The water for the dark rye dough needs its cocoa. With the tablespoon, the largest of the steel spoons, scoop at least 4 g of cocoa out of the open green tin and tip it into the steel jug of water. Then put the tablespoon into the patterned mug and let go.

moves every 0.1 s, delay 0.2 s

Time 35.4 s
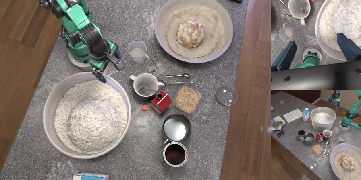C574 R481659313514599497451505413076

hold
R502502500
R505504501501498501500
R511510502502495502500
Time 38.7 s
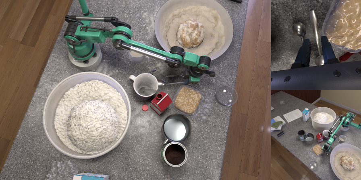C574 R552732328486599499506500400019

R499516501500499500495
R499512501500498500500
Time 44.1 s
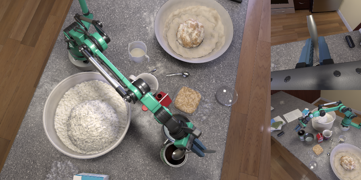C574 R552684252572551452460473412010

R495519500505491489500
R494517500505492489500
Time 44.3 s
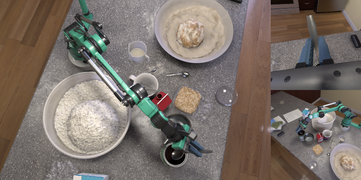C574 R551688252575550457464476410010

R495516500504492491500
R496515501503493494500
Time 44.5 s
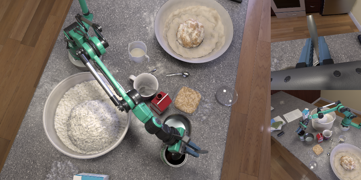C574 R550692252582544464468483407010

R497515500502494497500
R497515500502496500500
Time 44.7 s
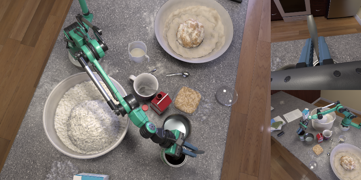C574 R549695252586540469472487405010

R497514500501497501500
R497513500501497501500
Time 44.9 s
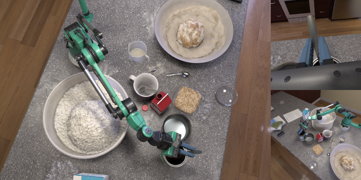C574 R548698252588539473476489404010

R496513500501497501500
R496511500500498503500
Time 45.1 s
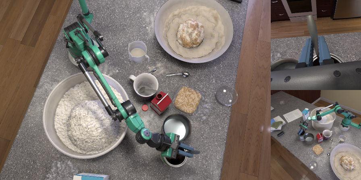C574 R547701252588540475478489403010

R497508500500499506500
R498506501500499508500
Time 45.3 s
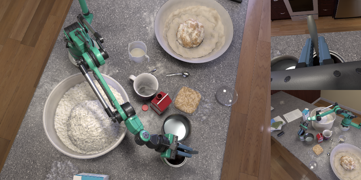C574 R547703252588541477480490403010

R498505501499499509500
R498504501499499510500
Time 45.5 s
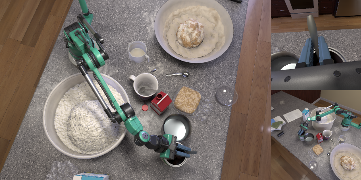C574 R546705252586545478481489402010

R498503501499498510500
R498503501499498510500
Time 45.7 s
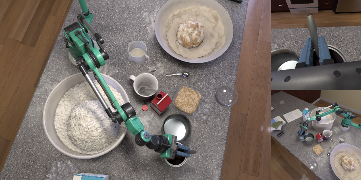C574 R546706252583552478483486402010

R498503501499498509500
R498501502498497507500
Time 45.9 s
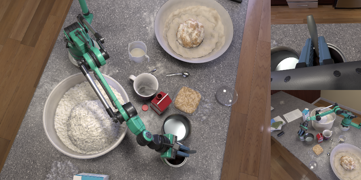C574 R545706253579557479485484402010

R498497503497495506500
R499494504496493505500
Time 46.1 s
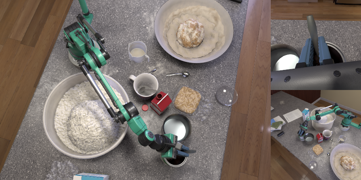C574 R545707253577560480487483402010

R500493505495491504500
R502493506494490504500
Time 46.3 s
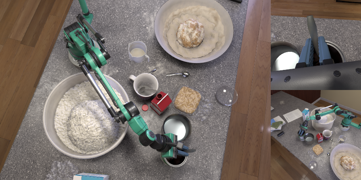C574 R545706254575563482493480402010

R503492507494490504500
R504493508494491504500
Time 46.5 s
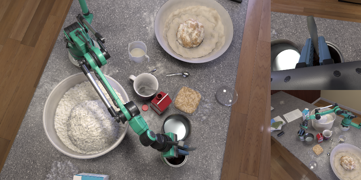C574 R545705255575564484499477403010

R503494508493491505500
R503495509492491505500
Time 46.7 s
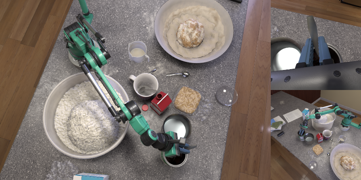C574 R545703256574566486506473404010

R503496509492492505500
R503497509492492505500
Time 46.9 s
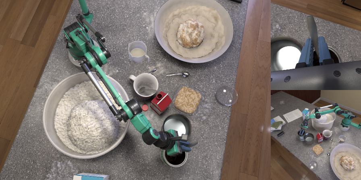C574 R546702258572568487515467407010

R503497509492492505500
R503498510491493505500
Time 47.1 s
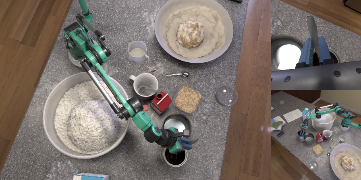C574 R547701260571569487520463409010

R503499510491494505500
R503500510490495506500
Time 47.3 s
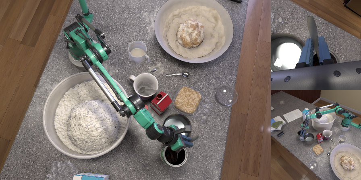C574 R547701262569571487528457414010

R504500510490495506500
R505500511490496506500
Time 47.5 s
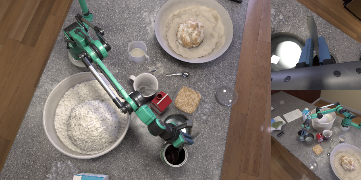C574 R548701264567572485531454417010

R506500511491497506500
R507499511491499506500
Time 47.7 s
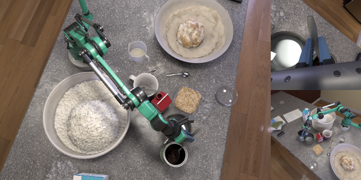C574 R549701267564574481537448423010

R507497510492499506500
R505493508494499505500
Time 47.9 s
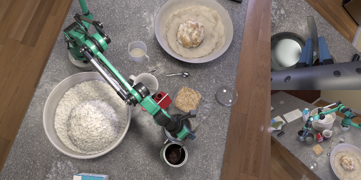C574 R550701268562575478540446426010

R504488506496499503500
R503486504497500502500
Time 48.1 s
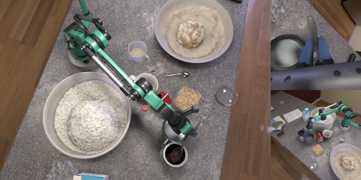C574 R551699271559577474543443430010

R502485502
R501484501
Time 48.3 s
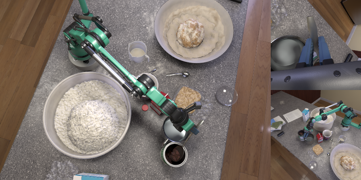C574 R552696272558577472544442431010

R500485501
R500489501
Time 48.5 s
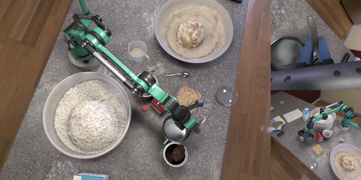C574 R552693272557577472544442431010

R500492500
hold
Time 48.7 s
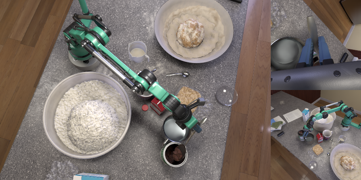C574 R552691272557577472544442431010

hold
hold
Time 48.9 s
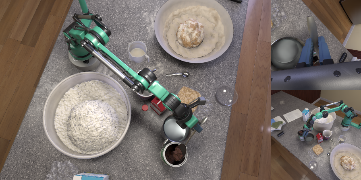C574 R552690272557577472544442431010

R500499502500499500500
R500498505500498500500
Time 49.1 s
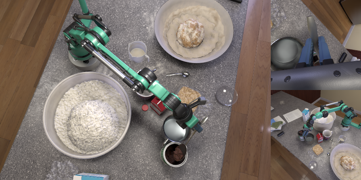C574 R552690272557577472544442431010

R499497511500496500500
R498496516500495500500
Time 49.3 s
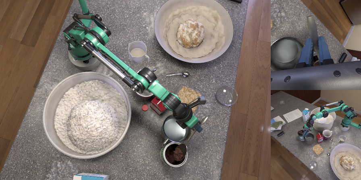C574 R552689273558577473545442432010

R497496522500493500500
R497497526500491500500
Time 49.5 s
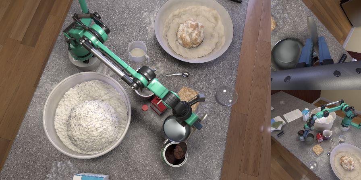C574 R551688277559577475548442434010

R496499529500489500500
R495500531500489500500
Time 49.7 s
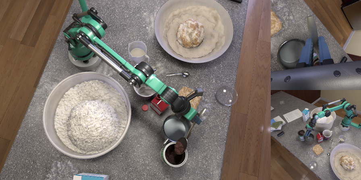C574 R551688283561577479552442437010

R495502531500489500500
R495504529500489500500
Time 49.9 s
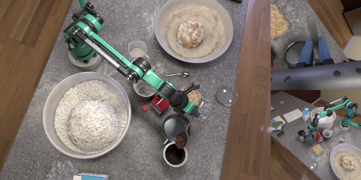C574 R550688288562577483556442441010

R495505526501490500500
R494504523503491499500
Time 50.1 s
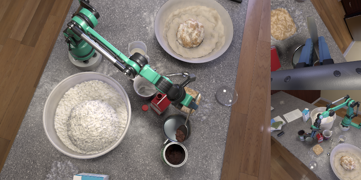C574 R548689295563577489561442446010

R493499516507493496500
R493493508510495492500
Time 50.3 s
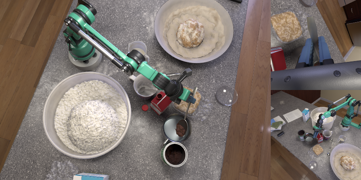C574 R547690299565576495564443448010

R492486499514497489500
R491481492518498487500
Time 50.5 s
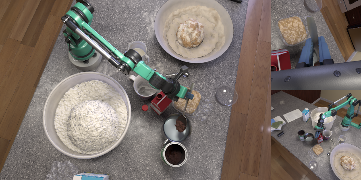C574 R545688300569572503562443445010

R490480486520499486500
R489481484520500485500
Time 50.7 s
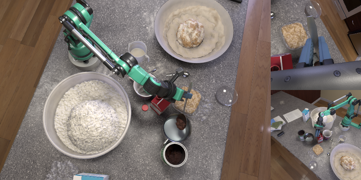C574 R544685299574566511558445440010

R488482483520501484500
R487482482520501484500
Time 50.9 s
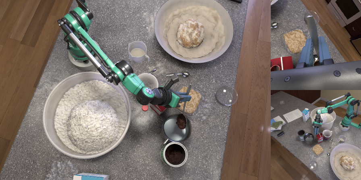C574 R541680295582553522552450431010

R486485480521500485500
R486487480520500485500
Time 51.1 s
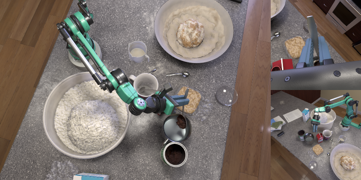C574 R538676291587540529546455423010

R486490480520500485500
R486492480520501485500
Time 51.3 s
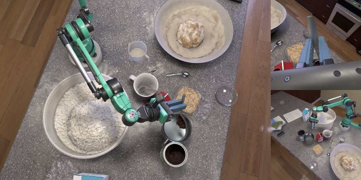C574 R536674287590526533542462417010

R485495479520501485500
R486497480519500485500
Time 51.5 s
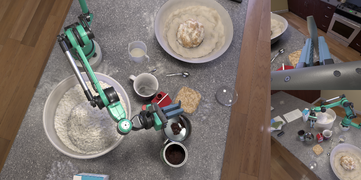C574 R533672283592515536539469413010

R487499483517500487500
R489500486514500489500
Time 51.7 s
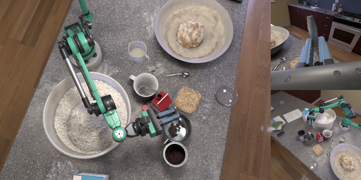C574 R530672278593497537535479409010

R492500491510500493500
R496500495506500496500
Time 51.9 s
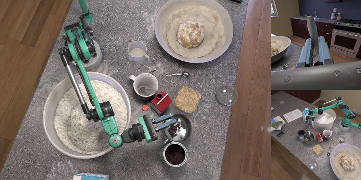C574 R528672276593490536534484407010

hold
hold
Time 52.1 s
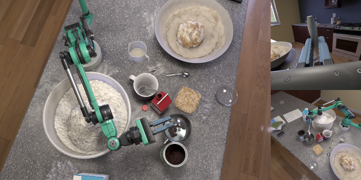C574 R527672275592485536534488407010

hold
R500500500
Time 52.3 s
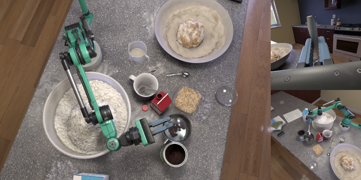C574 R527672275592484535534488407010

hold
hold
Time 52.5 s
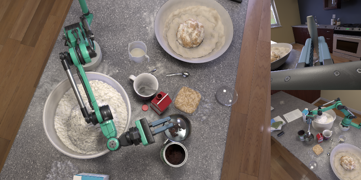C574 R527672275592485535534488407010

hold
hold
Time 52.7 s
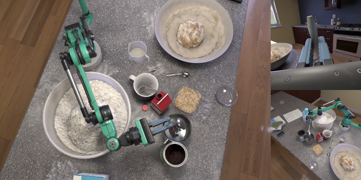C574 R527672275592485535534488407010

hold
hold
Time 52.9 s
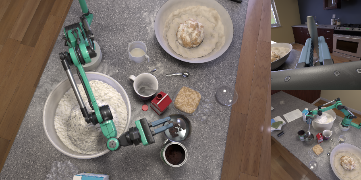C574 R527672275592485535534488407010

hold
hold
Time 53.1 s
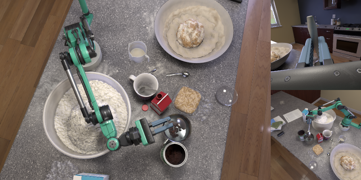C574 R527672275592485535534488407010

hold
hold
